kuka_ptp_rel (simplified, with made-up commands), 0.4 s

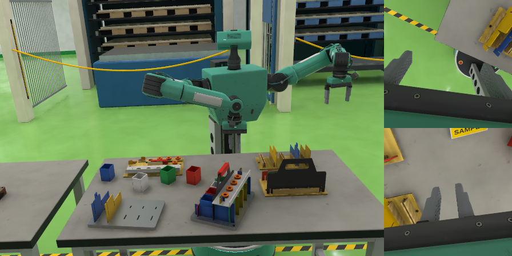R joints 114 40 -115 128 -80 73 100, 436 -146 167, 0 -1 -100, -30 -95 1, 24. L joints 14 109 2 125 115 -93 34, 377 439 311, 0 0 -100, 0 -100 0, 110. Torso joints 651. Base. Camera 1841 -678 815, -91 21 -34, 25 97 -5

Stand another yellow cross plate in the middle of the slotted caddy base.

R: PTP_REL {A1 -2.14, A2 -14.99, A3 3.67, A4 -3.01, A5 1.01, A6 -2.05, A7 11.17}
L: PTP_REL {A1 -0.02, A2 0.09, A3 0.15, A4 -0.09, A5 0.15, A6 -0.09, A7 -0.05}
SET_torso({t1 -1.3})
